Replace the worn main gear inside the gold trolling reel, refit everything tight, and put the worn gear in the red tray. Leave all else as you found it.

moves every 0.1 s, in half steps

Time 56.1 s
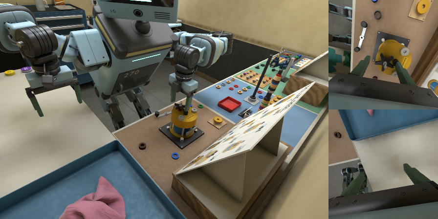C537 R421594367500600500425500434110e356534410 L524612404500600500559500419072e572561464

L504500502500610500500
L504500502500610500500e504508502
L504500500500610500500
L504500498500608500500
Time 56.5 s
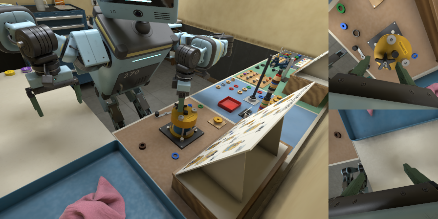C537 R421594367500600500425500434110e356534410 L525612404500600500479500402072e573564464

L504500498500608500500
L502500498500610500500
L502500498500610500500e500508498
L502500496500610500500
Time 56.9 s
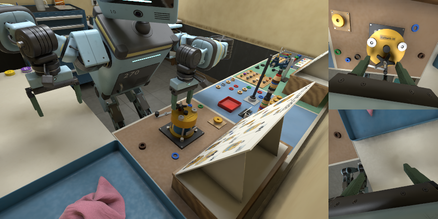C537 R421595367500600500425500434110e356534410 L526612404500600500413500450072e573567464

L502500496500606500500
L500500498500572500500
hold
L500500500500504500500
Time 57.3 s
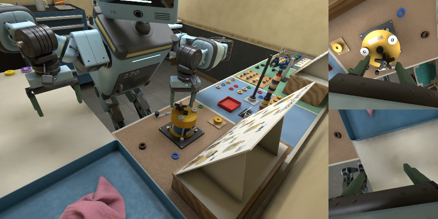C537 R421594367500600500425500434110e356534410 L526612403500600500400500491072e573568463

L500500500500500500466
hold
hold
hold
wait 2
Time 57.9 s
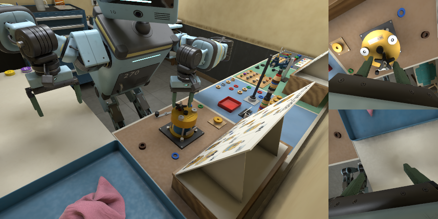C537 R421594367500600500425500434110e356534410 L526612403500600500400500490050e573568463

hold
hold
L500500500500498500500
L500500502500462500500
L498500502500418500500e500488502
